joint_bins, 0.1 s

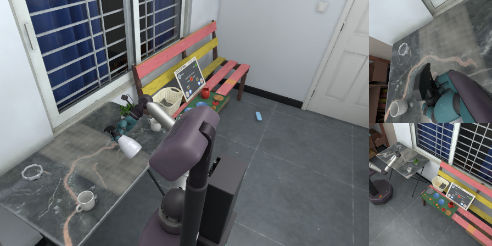R joints 77 94 118 77 -56 94 53, 503 -174 914, -23 90 -36, 79 -4 -61, 12, tips 17 34 122, 20 68 124, 5 54 125, -12 65 121, -28 66 110. Torso joints 503. Base. Camera -186 523 1771, 33 -71 -62, -88 -47 7

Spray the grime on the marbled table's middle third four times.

118 125 126 114 127 127 123 17 128 125 129 128 130 129 128 129 128 128 128 128 128 128 128 128 128 128 128
